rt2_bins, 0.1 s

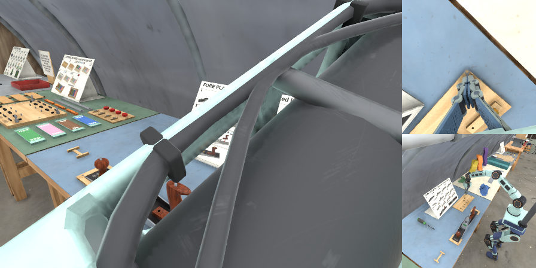R 674 -89 28, 0 1 -100, -56 -83 -1, 0. Base. Camera 136 -51 423, 75 53 -41, 59 -81 4

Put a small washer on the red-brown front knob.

0 128 128 130 123 124 125 214 128 128 128
